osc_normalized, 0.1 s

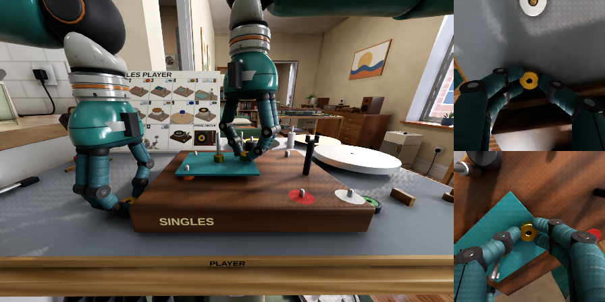R 451 -37 93, -2 -3 -100, -61 -79 3, 14, tips 0 -19 146, 12 12 146, -12 13 146. L 399 159 30, -3 0 -100, 96 -28 -3, 17, tips 0 19 146, 12 -15 147, -12 -15 147. Base. Head 0 19. Camera 192 0 178, 95 0 -32, 0 -100 0

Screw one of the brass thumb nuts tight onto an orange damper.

[0.006, 0.003, 0.000, 0.000, 0.000, 0.000, 1.00, 0.000, 0.000, 0.000, 0.000, 0.000, 0.000, 0.000, 0.000, 0.000, 0.000, 0.000, 0.000, 0.000, 0.000, 0.000, 1.00, 0.000, -0.016, -0.007, 0.000, 0.002, -0.006, 0.000, 0.013, -0.002, 0.000, 0.000, 0.000, 0.000, 0.000]
